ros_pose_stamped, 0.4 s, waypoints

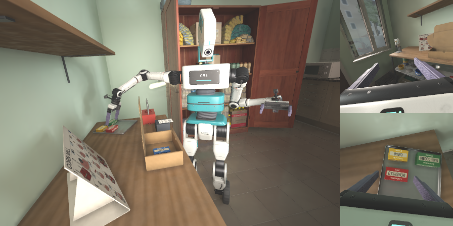R 246 -758 873, 4 -37 -93, -99 -13 0, 127. L 216 423 992, 95 -29 -7, -29 -96 -3, 128. Base. Camera 1228 134 1296, -90 -33 -30, -33 94 -6
right_pose: {position: {x: 0.2464, y: -0.7577, z: 0.8733}, orientation: {x: 0.737, y: -0.649, z: 0.141, w: 0.126}}
right_gripper: {position: 0.1265}
left_pose: {position: {x: 0.2162, y: 0.4229, z: 0.9921}, orientation: {x: 0.722, y: -0.117, z: 0.676, w: 0.091}}
left_gripper: {position: 0.1280}
base: {forward: 0.0000, left: 0.0000, turn_left: 0.000}

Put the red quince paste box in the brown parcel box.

right_pose: {position: {x: 0.2479, y: -0.7698, z: 0.8144}, orientation: {x: 0.740, y: -0.646, z: 0.141, w: 0.125}}
right_gripper: {position: 0.1235}
left_pose: {position: {x: 0.2163, y: 0.4226, z: 0.9921}, orientation: {x: 0.722, y: -0.117, z: 0.676, w: 0.091}}
base: {forward: -0.0003, left: 0.0001, turn_left: 0.000}
